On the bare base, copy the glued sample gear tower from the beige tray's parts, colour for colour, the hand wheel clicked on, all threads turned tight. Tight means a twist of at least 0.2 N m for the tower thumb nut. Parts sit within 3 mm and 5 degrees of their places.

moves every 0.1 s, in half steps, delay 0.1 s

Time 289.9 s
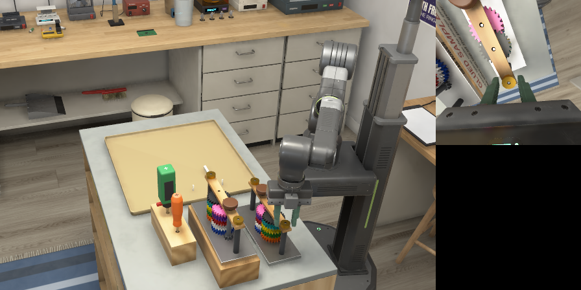C533 R554740524500600500600500508035e583657605

R498502500500436500500
R498502500500420500500
R498502500500410500500
R498502500500414500500
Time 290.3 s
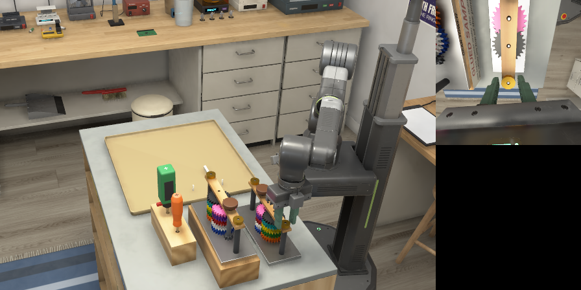C533 R554740524500600500585500553035e583657605

R498502500502430500500
R498500500501460498500
R498502499500486498500
hold
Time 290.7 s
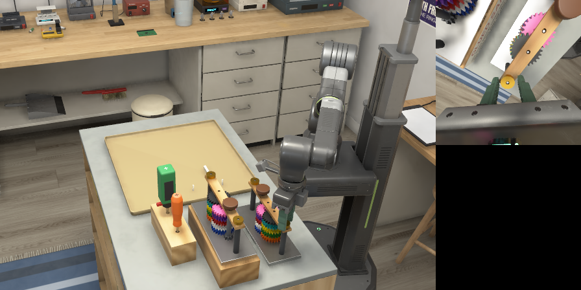C533 R554740524500600500548500588035e583657605

R498502500
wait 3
R498504500
hold
hold
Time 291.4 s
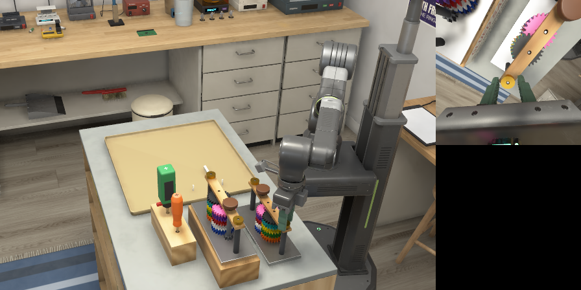C533 R554740524500600500547500588035e583657605

hold
R496502501500500500465
hold
hold
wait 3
